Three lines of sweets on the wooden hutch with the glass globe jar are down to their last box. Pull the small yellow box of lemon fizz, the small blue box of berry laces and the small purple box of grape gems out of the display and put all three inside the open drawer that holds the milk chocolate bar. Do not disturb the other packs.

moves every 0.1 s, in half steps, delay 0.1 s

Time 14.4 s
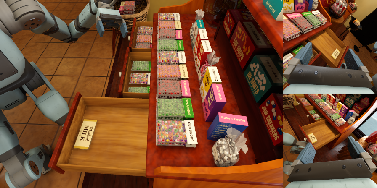C552 R406573261567541562574464444094e307626229 L467599408530536412417465457094e382644483

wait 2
L506498497497500500500
L516496494494500500500
L527494491492498500500
L536492489489498500500
L546488485487498498500
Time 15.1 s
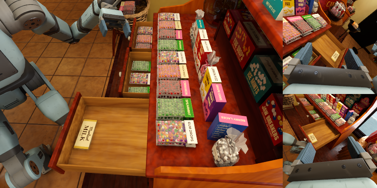C552 R406573261567541562574464444094e307626229 L471598406531532410417463458094e385645482

L555488480486496499500
L565484476482496501500
L572480472479496501500
L581476467477494499500
L587474461479494498500
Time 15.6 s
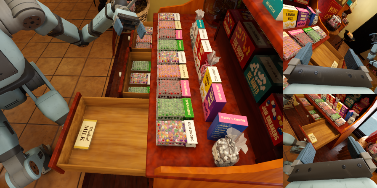C552 R406573261567541562574464444094e307626229 L489593400534516407418456463094e401648478

L588474457480496499500
L584478447486500499500
L574488432493504498500e589492461
L559502416502512496500e587492456
L544516406512520495500e585486454
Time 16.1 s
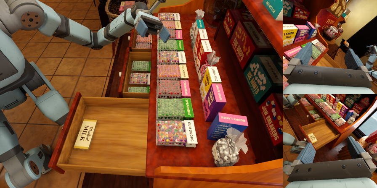C552 R406573261567541562574464444094e307626229 L511588384533504406417453469094e425647469

L533524399519526494500e584478455
L526526398522526491500e583470457
L521526402525526488500e580464459
L519526412528526486500e578458461
L520526422529526484500e574452465
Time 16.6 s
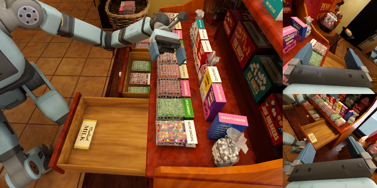C552 R406573261567541562574464444094e307626229 L520595356510521403408465483094e448641456

L523526433530524486500e569446469
L525526444532522484500e563442472
L527526459532520484500e558438477
L532524473532518484500e552436482
L536522489532516484500e546434488
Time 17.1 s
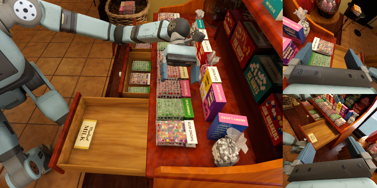C552 R406573261567541562574464444094e307626229 L527602341495548412402482496094e467625448

L541522503533512486500e540434493
L543520515532510487500e533436497
L544514527529508490500e527440500
L545512537527506491500e522442504
L545510543526504490500e518448505
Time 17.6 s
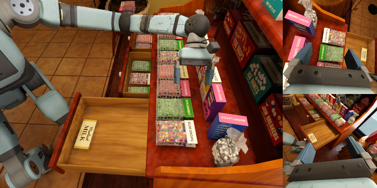C552 R406573261567541562574464444094e307626229 L539607344494572431400494503094e477608446

L543506547524504491500e512452508
L540504553521502494500e509454510
L536504554520500495500e507458513
L533502551519500497500e505466509
L529500547514500498500e504472507
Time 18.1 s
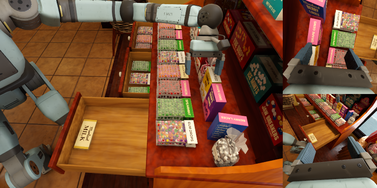C552 R406573261567541562574464444094e307626229 L550609358497585448400499505094e480595448

L524500543513498499500e501474510
L518500538510498499500e501482507
L514498530507500499500e501482507
L510500523506500500500
L505500512504500499500
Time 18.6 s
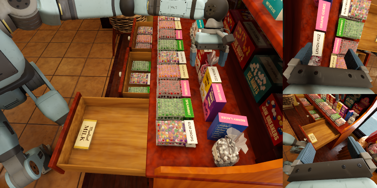C552 R406573261567541562574464444094e307626229 L556608369498590457400500504094e481588450

L501500504
hold
L500500500
hold
L501500499500500500496
L506504497
L513510496500500500485
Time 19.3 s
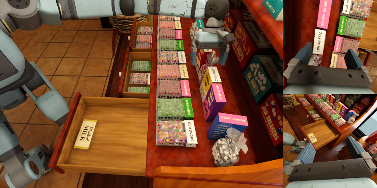C552 R406573261567541562574464444094e307626229 L556608369498591458400500504092e481587451

L521520494
L529530490500498500487
L532540490500498500500
L527546488500500500493
L519544488
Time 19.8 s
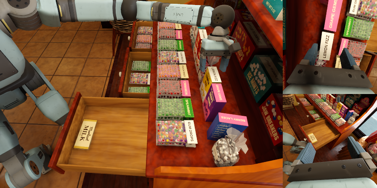C552 R406573261567541562574464444094e307626229 L563616367498591458400500504059e483591444

L510538488500500500497
L503526492
L502514496
L501506499
hold
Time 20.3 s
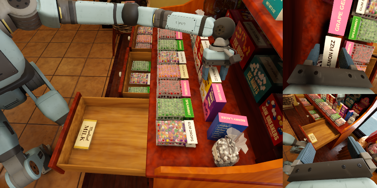C552 R406573261567541562574464444094e307626229 L565624365498591458400500504056e484594440

L500500500500500500473
hold
L500500500
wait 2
L499492501
L496482501
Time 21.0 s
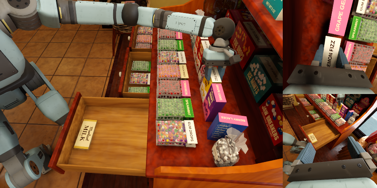C552 R406573261567541562574464444094e307626229 L565624365498591458400500504035e484594440

L489462500
L479444501
L472436502
L470438503
L476454503
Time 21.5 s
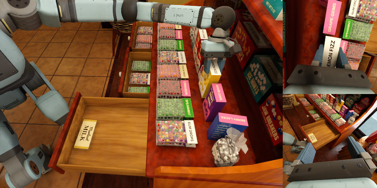C552 R406573261567541562574464444094e307626229 L561613365498591458400500504035e483591443

L484470501
L492484500
hold
hold
L489498497
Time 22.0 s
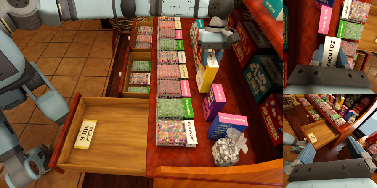C552 R407573261567541562574464444094e307626229 L557606366498591458400500504035e483588446

L473494492497500500500
L454488485494500500500
L436486480492500500500
L418486470487500501500
L408488462487502501500
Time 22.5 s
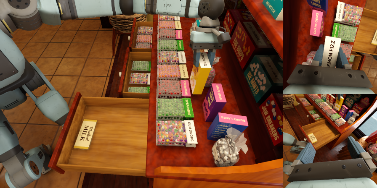C552 R407573261567541562574464444094e307626229 L548604362499589454400500504035e480587453

L404492458487502501500
L403494453486502502500
L404498452486502502500
L406500451484500501500
L406502451484500501500
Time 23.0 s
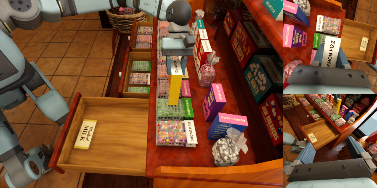C552 R406573261567541562574464444094e307626229 L521602350497582443400500505035e475582463

L404504452486502502500
L406512456486502502500
L408520462487500501500
L409534472490500501500
L409542478490502501500
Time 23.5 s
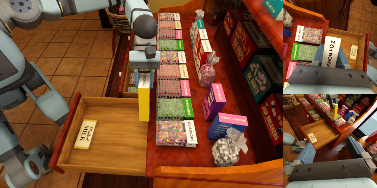C552 R407573261567541562574464444094e307626229 L495605338497574433400500505035e474581466

L410548479490502501500
L410552482490502501500
L410552482490500501500
L413554482490500501500
L423558484487502501500
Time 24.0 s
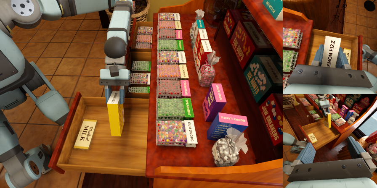C552 R406573261567541562574464444094e307626229 L470619332496567426400500506035e473584466

L430566486487502501500
L442576488486500502500e496546493
L454584491483500502500
L465586494482502501500
L473586497484502501500
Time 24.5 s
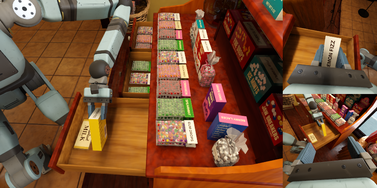C552 R406573261567541562574464444094e307626229 L452639328495556418400500506035e472597463

L483578511492500500500
L489566524e468536521
L497556541507500499500e473512527
L502550552518500499500e488484525
L505558558531500498500
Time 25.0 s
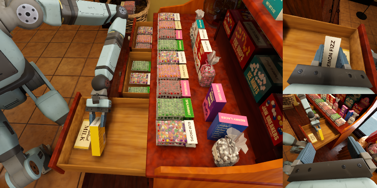C552 R406573261567541562574464444094e307626229 L447658332494551414400500507035e464609468

L506566554537500499500
L505568544538500497505
L503562536536500497500
L503552524528500498500
L502542517523500498500
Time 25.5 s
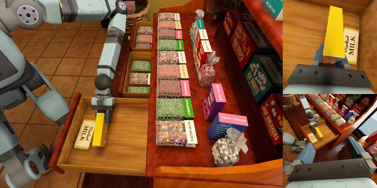C552 R406573261567541562574464444094e307626229 L448674346495573431400500507035e465604470

L501530510517500498500
L501518504511498500523
L500510500
L500502500504500499500
hold
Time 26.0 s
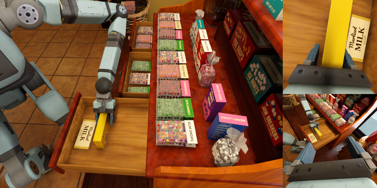C552 R407573261567541562574464444094e307626229 L448681348496580441400499507058e464608468

hold
hold
L500488500
L500474500
L501456499
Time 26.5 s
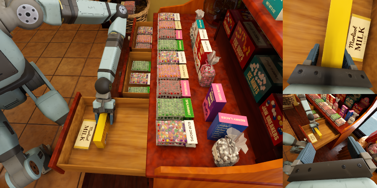C552 R407573261567541562574464444094e307626229 L448680348496581442400500507058e465607468

L504438499500500500503
L516420499497500500500
L527414500497500500504
L543414499
L555418498499500501503
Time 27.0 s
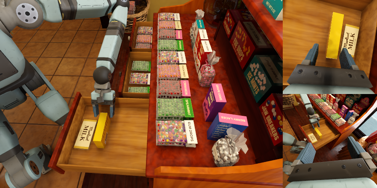C552 R406573261567541562574464444094e307626229 L452661348496580441400500507062e468594470

L564420498
L567422499497500500503
L569426499
L574428497497500500503
L578436496
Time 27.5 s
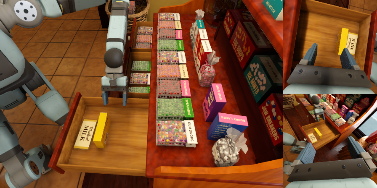C552 R406573261567541562574464444094e307626229 L469639348496580440400500507068e469576473

L582444498
L589452500
L593460498497498500504
L596464496
L596464496
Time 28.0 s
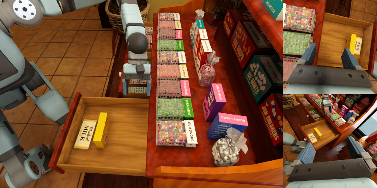C552 R406573261567541562574464444094e307626229 L493624347496579438400500506075e469575472

L598466497
L598466497500500500504e519546464
L596466496
L596468496
L595476497
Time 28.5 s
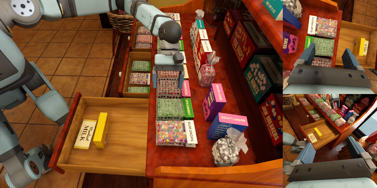C552 R406573261567541562574464444094e307626229 L520614347495578438400499507079e474588463

L595482497
L594492495
L591498495501498499500
L581502496
L568504497
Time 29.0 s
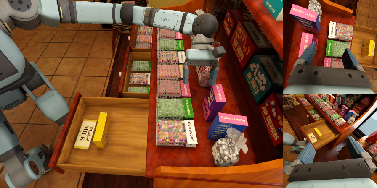C552 R406573261567541562574464444094e307626229 L546609346495578438400499507079e481597444

L548504499
L530502500
L513502499
L504500499
hold
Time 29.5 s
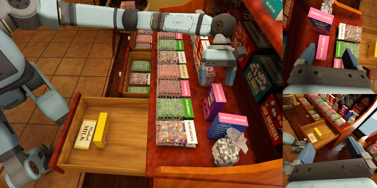C552 R406573261567541562574464444094e307626229 L558610345496578438400499506079e484598435

L500500500501500499500
hold
hold
L504504499
L510510496500500500493
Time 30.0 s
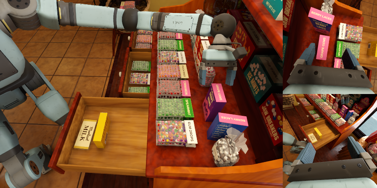C552 R406573261567541562574464444094e307626229 L558610345496579439400500506079e484598434

L514520495
L516528491500500500490
L515536489
L513540488500500500494
L509538489
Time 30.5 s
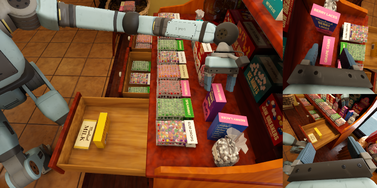C552 R406573261567541562574464444094e307626229 L562617343496579439400500506058e485600430

L506532492
L502522493
L499512496
L500504500
L501500501500500500497
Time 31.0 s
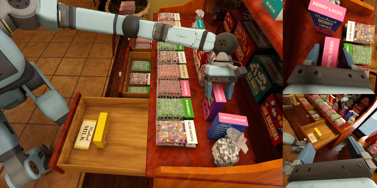C552 R406573261567541562574464444094e307626229 L563624341496579439400500506058e485602427

hold
hold
L500500500500500500471
hold
hold
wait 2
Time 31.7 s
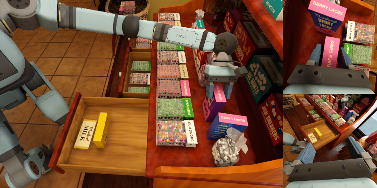C552 R406573261567541562574464444094e307626229 L563624341496579439400500506038e485602427

hold
L499498499
L499490499
L496480501
L487460501
L479444501
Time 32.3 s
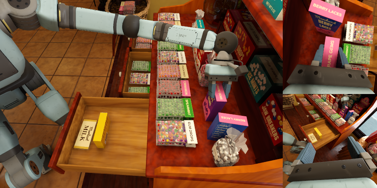C552 R407573261567541562574464444094e307626229 L563622341496579439400500506035e485602428

L472438502
L470440503
L476454503
L484470504
L492486500
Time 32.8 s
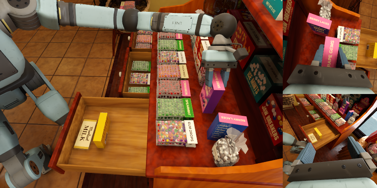C552 R406573261567541562574464444094e307626229 L556607342496579439400500506035e485597433

hold
hold
hold
L490496498
L475494496
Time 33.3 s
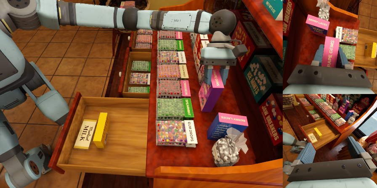C552 R407573261567541562574464444094e307626229 L555605342496579439400500506035e485597434

L454490494
L434486493497500500500
L416486488
L403488483497502500500
L398492477496502501500
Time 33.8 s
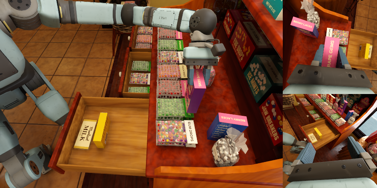C552 R407573261567541562574464444094e307626229 L537602339497578438400501506035e482596443

L398498474
L398500474496500501500
L398502474496500501500
L401508475494502503500
L405516476493502501500
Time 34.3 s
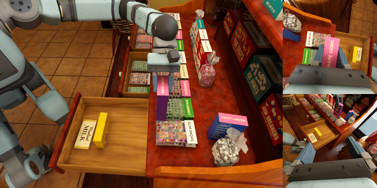C552 R406573261567541562574464444094e307626229 L509602332496576435400500507035e479594452

L410530479490500501500
L417544481487500501500
L423558484484500501500
L427568486483500502500
L433574486481500503500
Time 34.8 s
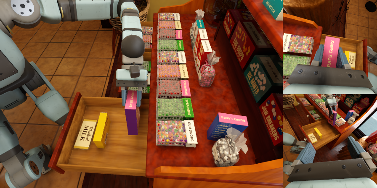C552 R406573261567541562574464444094e307626229 L485614326496567426400500506035e475595459

L437576487480500502500
L444580489479502501500
L452584492476502500500
L461588496474500502500
L468586497476500503500
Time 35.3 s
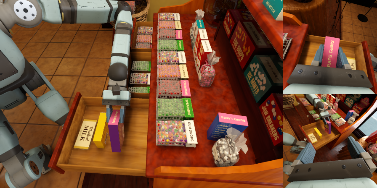C552 R406573261567541562574464444094e307626229 L470637323494550413400500507035e470602462

L476578506483500502500
L484570518490500501500
L493558534501500499500
L501548548513500499500
L503542557524500500500
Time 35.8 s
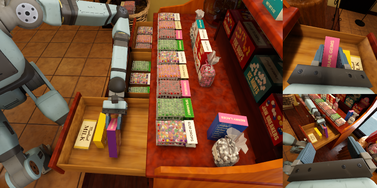C552 R407573261567541562574464444094e307626229 L465656328494541409400500507035e466609465

L503552562536500497505
L506560557540500499500
L505564550541500497500
L504560537538500497500
L503554530534500499500
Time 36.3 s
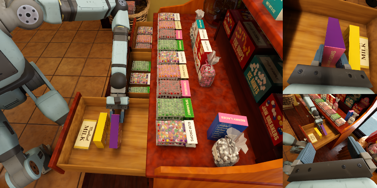C552 R406573261567541562574464444094e307626229 L466669343495566425400500507035e465601470

L502548523528500498500
L501540516523500498500
L501528507516500499500
L501516504510500499523
L500510503
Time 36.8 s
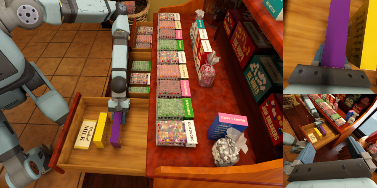C552 R406573261567541562574464444094e307626229 L466680348496579439400500507035e465606469

hold
L501500499503500500500
hold
L500500500
hold
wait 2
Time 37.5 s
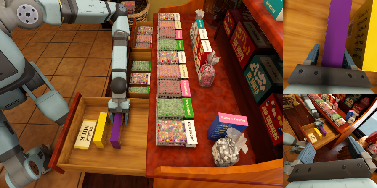C552 R406573261567541562574464444094e307626229 L466681348496581441400500507058e465607468

L500488500
L500472500
L501452499
L503432497500498500500
L512422495500490500500
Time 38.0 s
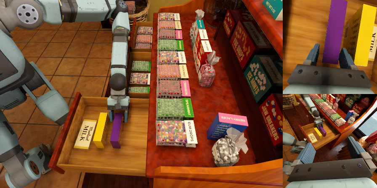C552 R407573261567541562574464444094e307626229 L466672348496581441400500506058e466603469

L520418490500484500500
L532422484497476500500
L540430482497468500497
L545436481497464500500e507496490
L546436479497464500500
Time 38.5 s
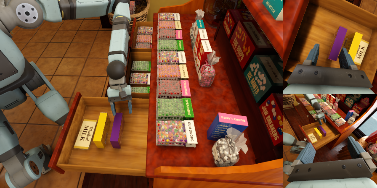C552 R406573261567541562574464444094e307626229 L474651344510580441401500484058e468594470

L548436478499462499500
L548438478499462499500
L550440478499464499500
L556442478499464499497
L565448476499462499500
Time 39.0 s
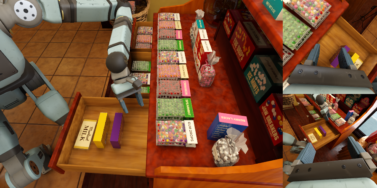C552 R406573261567541562574464444094e307626229 L488634338530579447413500450052e470600464

L573452473499462499500
L582456471499464499500
L588458471499464499500
L588460471499462499500
L588460471499462499497
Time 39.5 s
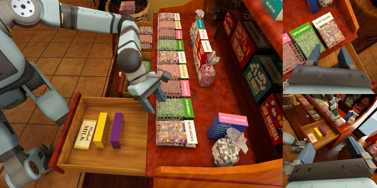C552 R406573261567541562574464444094e307626229 L510621331548578460437500423052e475611447

L588462471501464499500
L590462471501464499500
L590468474499464499500
L592476476499466499500
L593488477501468499500
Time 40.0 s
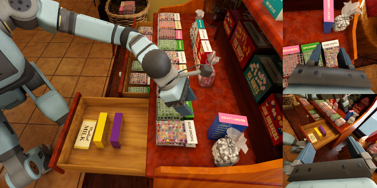C552 R406573261567541562574464444094e307626229 L535611323559578479467499405049e481614423

L592498478501472499500e517472436
L583502484500476500500e518462448
L571500489500480500500e516460458
L551502491500486500500e511466471
L531502496500490500500e506478483
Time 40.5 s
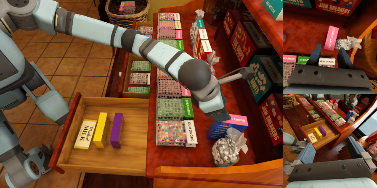C552 R406573261567541562574464444094e307626229 L557609318561579494491500400049e485606406

L514502498e503490494
L504502499
hold
hold
hold
L507504502500504500500
